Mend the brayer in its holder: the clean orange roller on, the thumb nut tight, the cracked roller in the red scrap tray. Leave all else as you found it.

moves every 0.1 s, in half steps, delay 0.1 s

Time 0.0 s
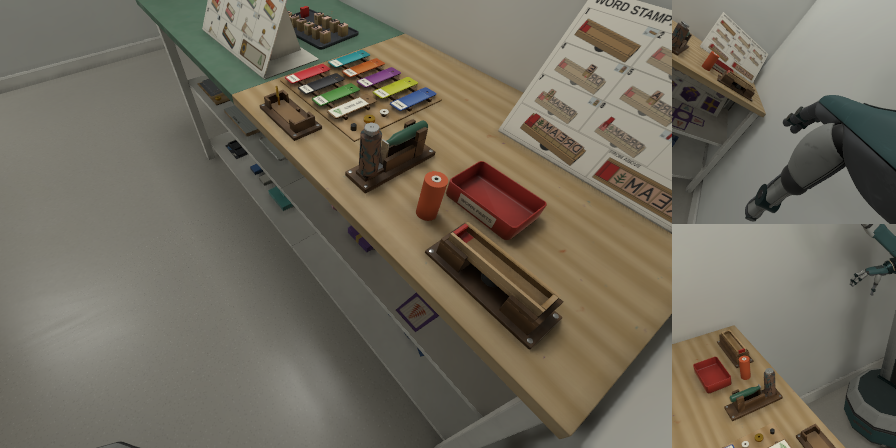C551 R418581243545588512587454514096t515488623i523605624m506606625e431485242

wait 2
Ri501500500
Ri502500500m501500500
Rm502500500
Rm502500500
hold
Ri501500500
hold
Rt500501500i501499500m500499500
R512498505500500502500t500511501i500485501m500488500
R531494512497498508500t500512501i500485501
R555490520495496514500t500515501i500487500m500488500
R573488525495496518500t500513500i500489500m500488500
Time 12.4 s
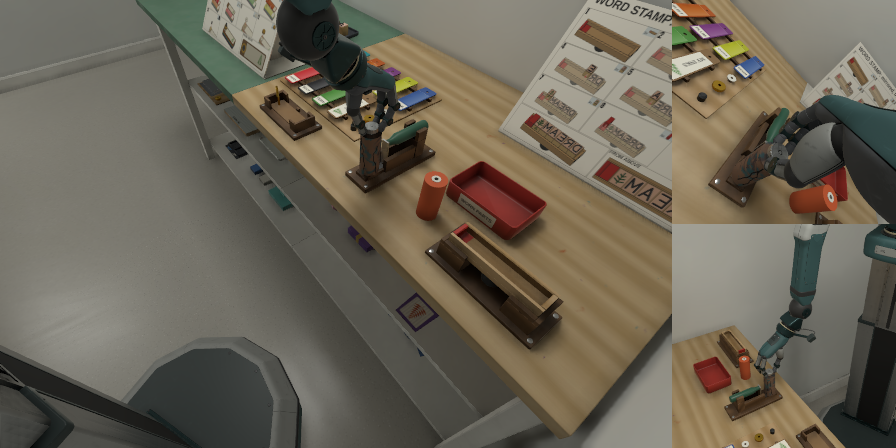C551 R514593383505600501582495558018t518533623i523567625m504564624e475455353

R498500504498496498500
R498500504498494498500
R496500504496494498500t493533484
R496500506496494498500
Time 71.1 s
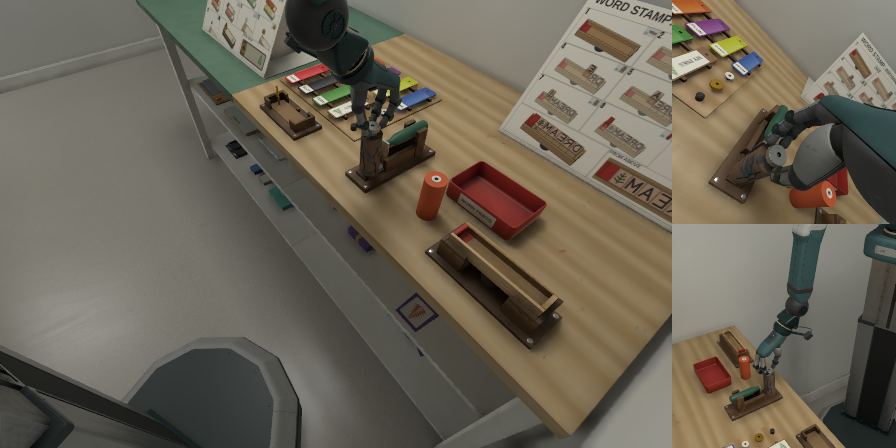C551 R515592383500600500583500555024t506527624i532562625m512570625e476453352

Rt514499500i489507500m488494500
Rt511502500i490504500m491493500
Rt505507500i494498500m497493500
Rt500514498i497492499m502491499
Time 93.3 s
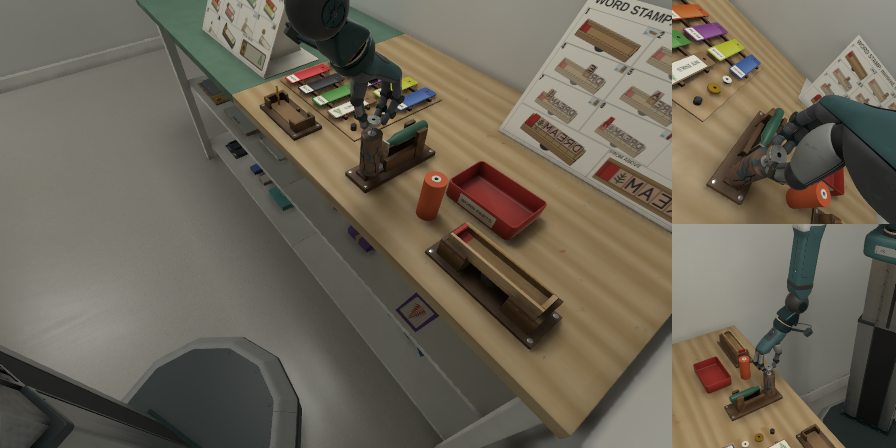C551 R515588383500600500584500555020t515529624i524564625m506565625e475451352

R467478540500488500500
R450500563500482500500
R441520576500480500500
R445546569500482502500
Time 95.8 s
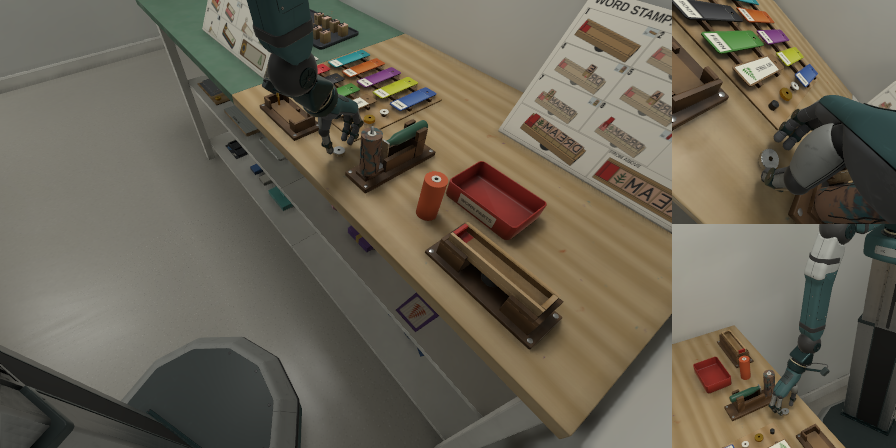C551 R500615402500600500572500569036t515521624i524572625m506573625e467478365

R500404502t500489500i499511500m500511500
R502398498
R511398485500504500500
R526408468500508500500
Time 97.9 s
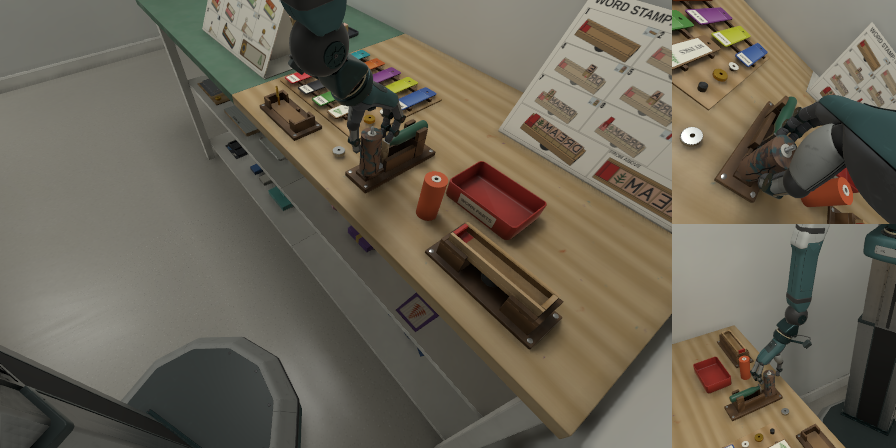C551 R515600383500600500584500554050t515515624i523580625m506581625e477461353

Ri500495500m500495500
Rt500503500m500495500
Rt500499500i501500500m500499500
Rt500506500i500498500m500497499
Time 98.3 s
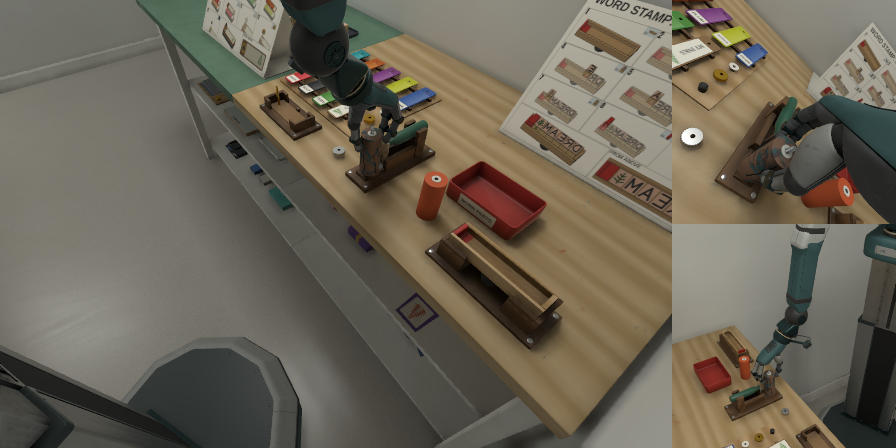C551 R515600383500600500584500554040t515519624i523574625m506575625e477462353

Rt500502500i500499500m500499500
Rt500505500i500497500m500497500
Rt501511498i500494499m500494499
Rt501512498
Rt500509498i499496499
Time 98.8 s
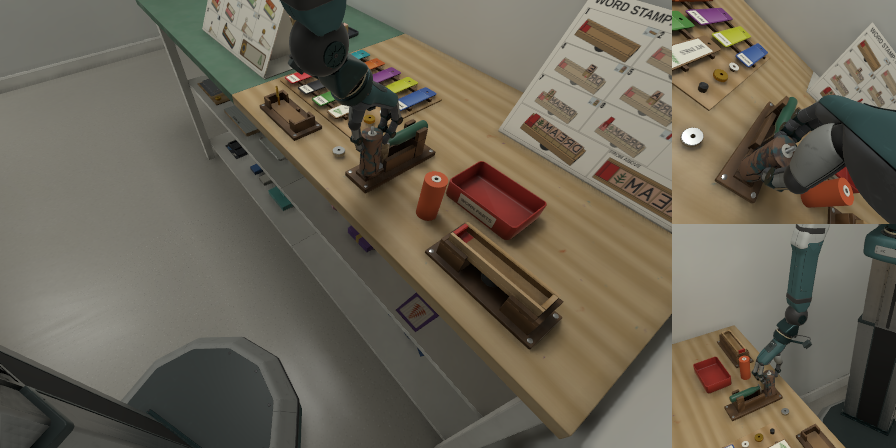C551 R515600383500600500584500554034t515522624i524571625m506571625e477462353

R500498500t500510498i499496499m500495498
R500486500
R500472500t501513497i499493499m500492498
R500456500
R500442500t501515497i499492499
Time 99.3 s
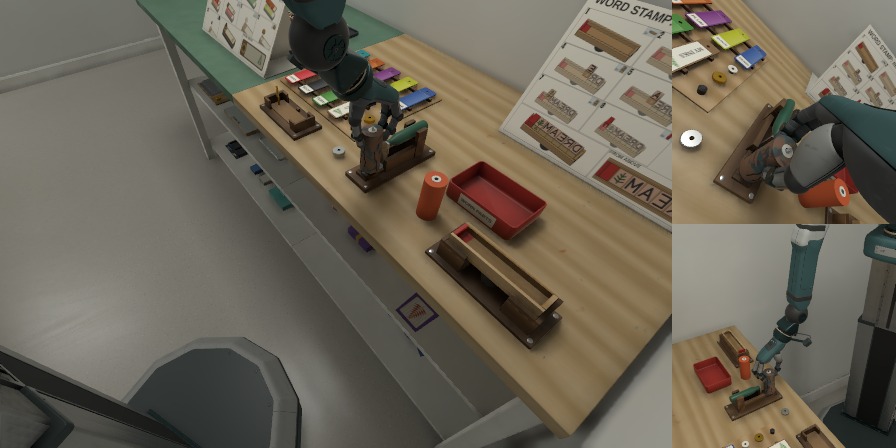C551 R515596383500600500584500554033t515523624i523571625m507571625e476456353

R500436500t501517496m499491497
R500436500t501518496i499491498m499490497
R500436500
R500436500
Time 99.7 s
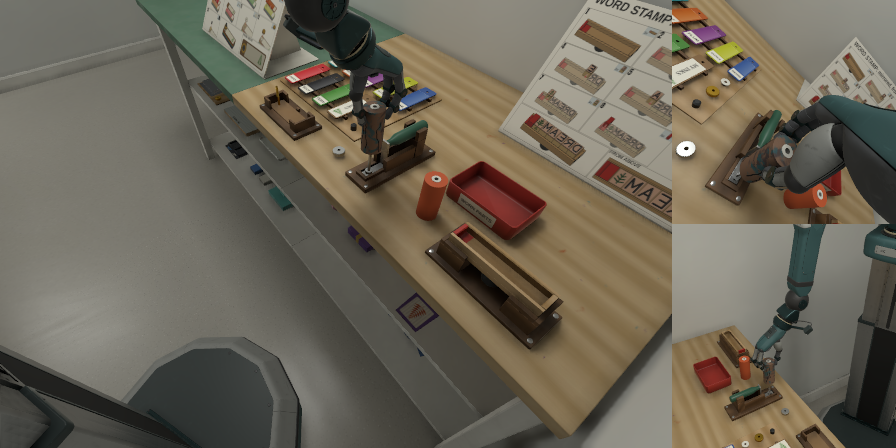C551 R515585383500600500584500554032t515523624i523570625m506571625e474447351

R500444500
R500458500
R500476500
hold
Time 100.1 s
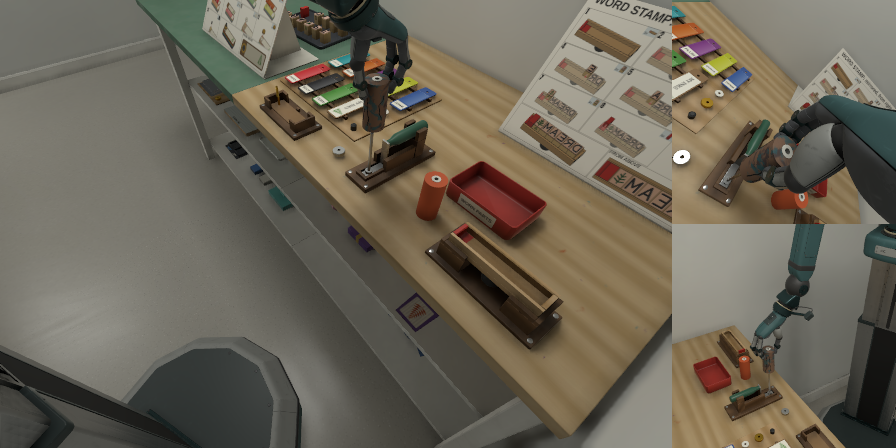C551 R515573383500600500584500554032t515523624i523570625m506570625e471436349

hold
hold
R523502491500504500500
R547502483500508500500
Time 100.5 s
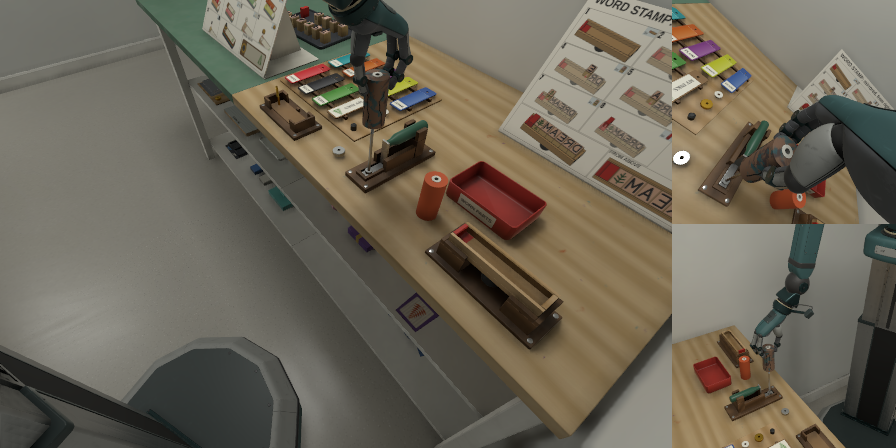C551 R515572383500600500584500554032t515523624i523570625m506570625e471436348

R572504473500512500500
R586506467500514500500
R597508462500514500500
R603510460500516500500
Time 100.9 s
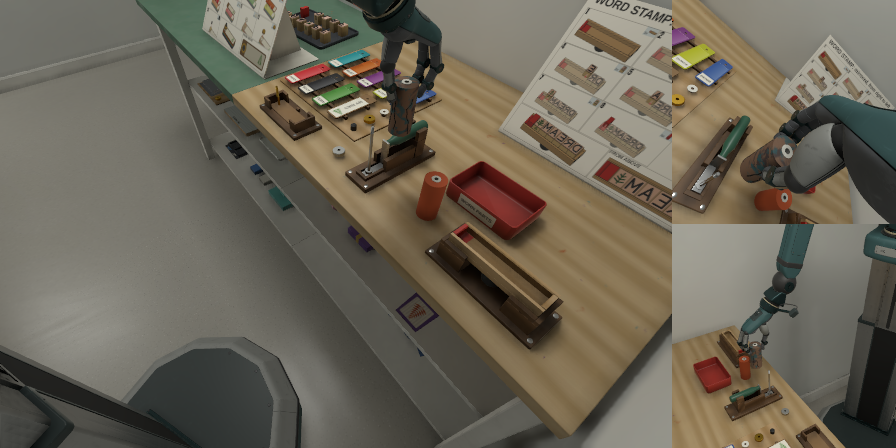C551 R528573378499600500588501547032t515523624i523570625m506570625e475439344

R603516458500514498500
R601522458500514498500
R599530458500514498500
R595538462500512498500
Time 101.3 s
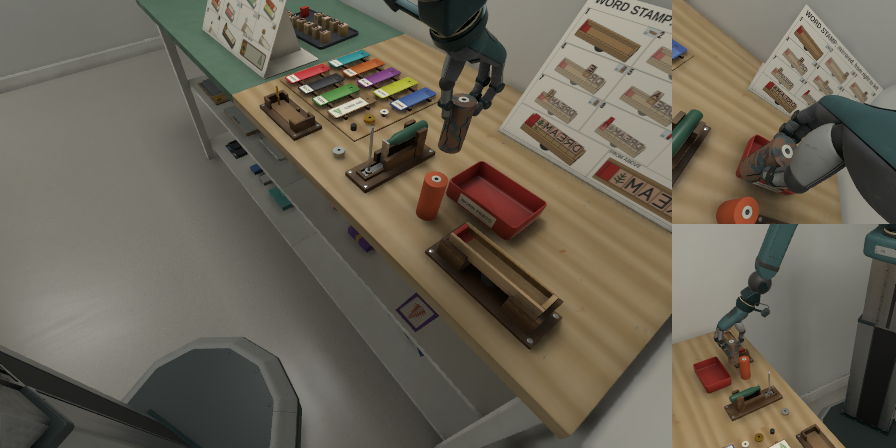C551 R550577370499600500593501538032t515523624i523570625m506570625e482449338

R582544467500510498500
R568546470500508498500
R549542479500506498500
R533532484
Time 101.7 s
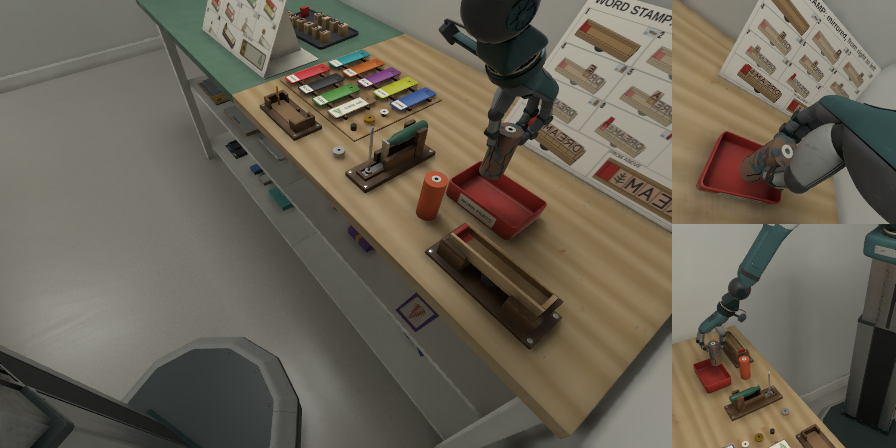C551 R569587362499600500595501530032t515523624i523570625m506570625e487471332

R516518493
hold
hold
hold
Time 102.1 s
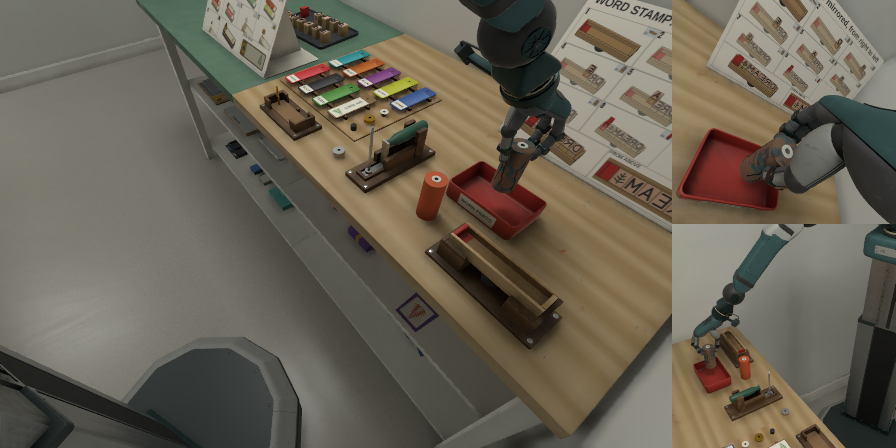C551 R573591361500600500596500529032t515523624i523570625m506570625e487475331

R502518504
R501538510
R499550508
R500550504
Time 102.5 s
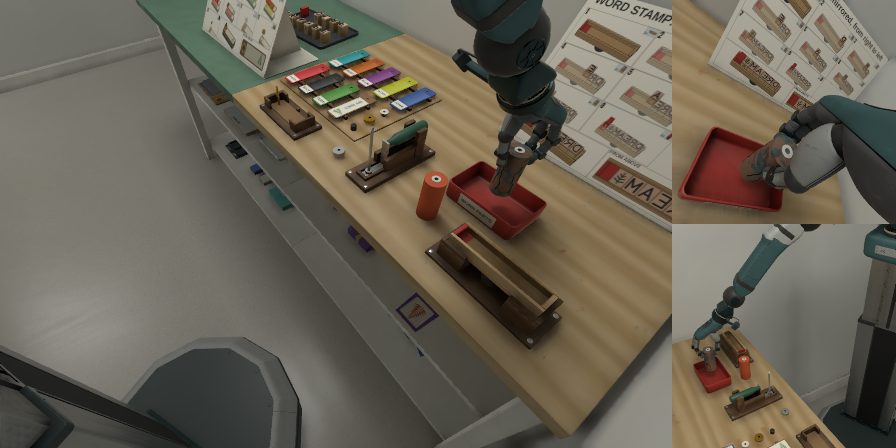C551 R573595362500600500596500529032t515523624i523570625m506570625e487480332

R500542500
R500532500t500514497i500494499m500493498
R500518500t500505499i500498499m500498499
Rt500499500i500501500m500501500
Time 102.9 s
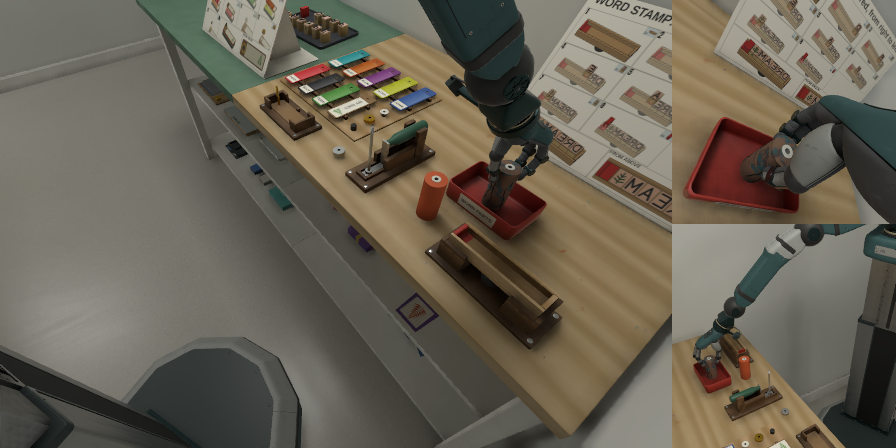C551 R573604363500600500596500529032t515523624i523570625m506570625e485491331

Rt500497500i500503500m500503500
Rt500495500i500505500m500505500
Rt500492500i500509500m500509500
Ri500507500m500506500
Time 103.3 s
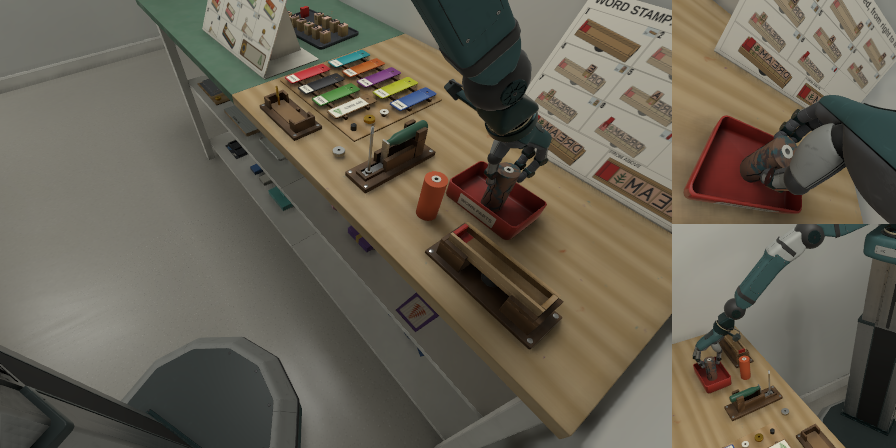C551 R573605363500600500596500529039t515520624i524573625m506574625e485492331

Rt500496500i500504500
hold
hold
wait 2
R500478500t500501500
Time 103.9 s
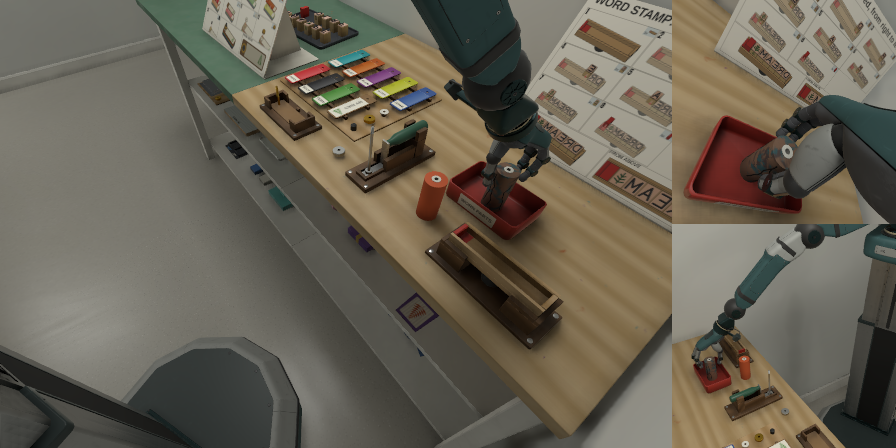C551 R573605363500600500596500529051t515514624i524580625m506580625e485492331

R498452500
R492430499
R478420497
R448430493500498502500
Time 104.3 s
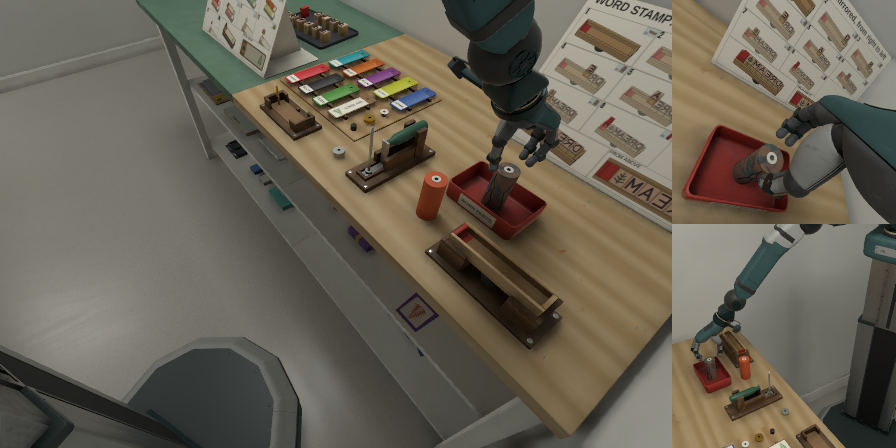C551 R572594362500600501596499529050t515514624i524580625m506580625e487480332

R417450487498496502500t500496500i500504500m501504500
R397470483
R395490483500498502500
R407514486500498502500m500501500
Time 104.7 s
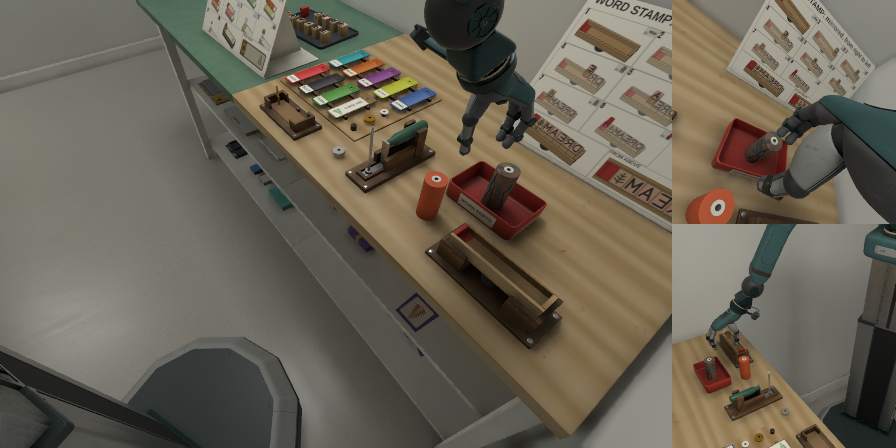C551 R554584359500600500595499531056t515511624i524583625m507583625e486457333

R429534489
R456544493500498502500
R480544497
R494526500
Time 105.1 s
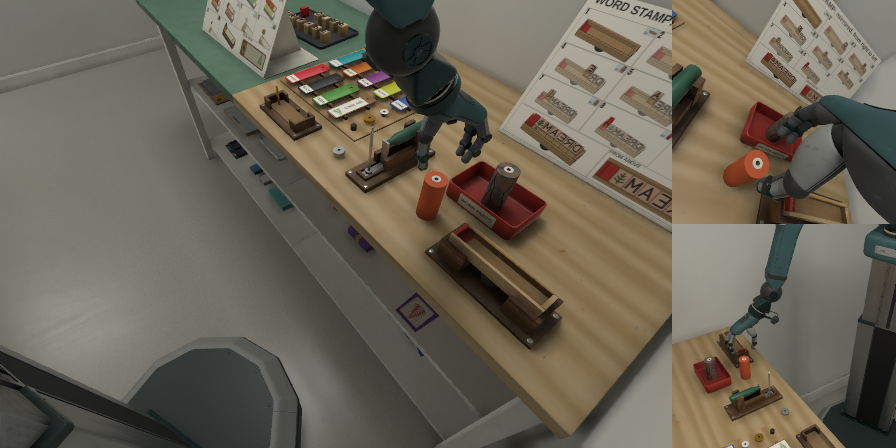C551 R541591357500600500595500532058t515511624i524583625m507583625e485455334

hold
R500500500
hold
R500504500t500501500i500499500m500499500
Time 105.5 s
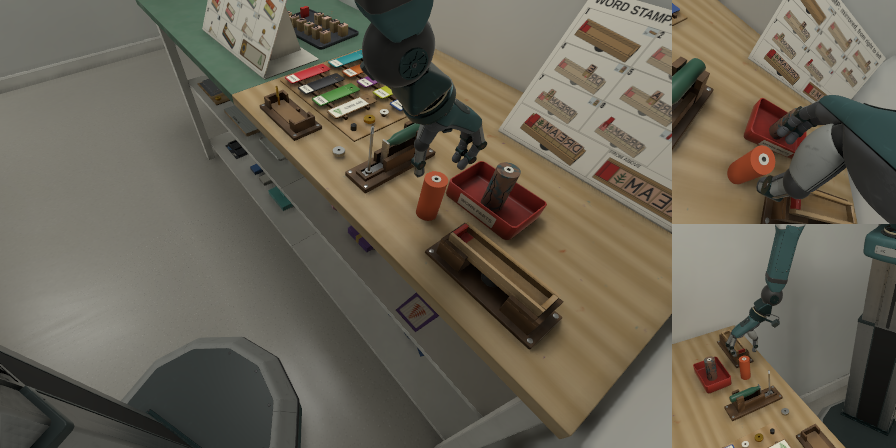C551 R541593357500600500595500532058t515511624i524583625m507583625e485458334

R502516504
R502532506
R502542504
R500544500
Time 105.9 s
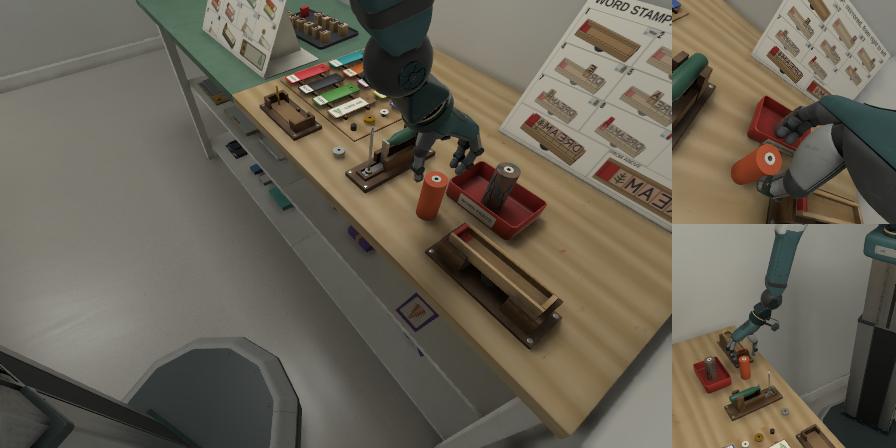C551 R541598358499600500595500532056t515511624i524583625m507582625e486461335

R500540500
R500532500
R500518500
hold
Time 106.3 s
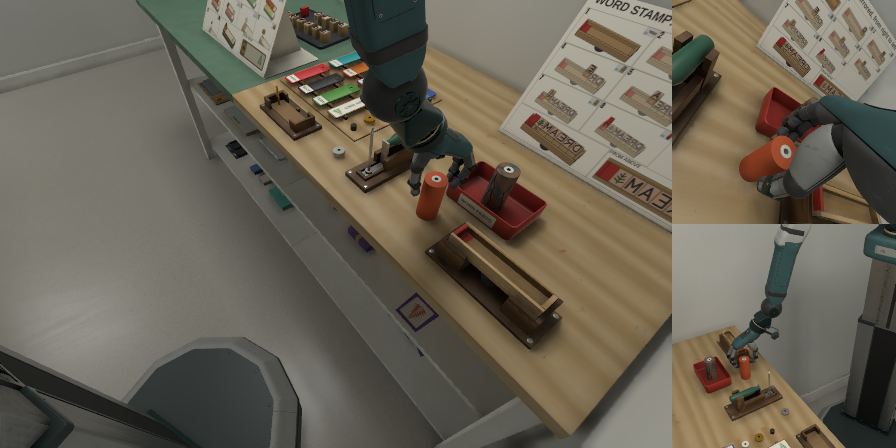C551 R541606358499600500595500532056t515511624i524583625m507582625e486470335

hold
Rt500505500i500494500m500494500
Ri500490500m500490500
Ri500495500m500495500
Rt500504500i500495500m500495500
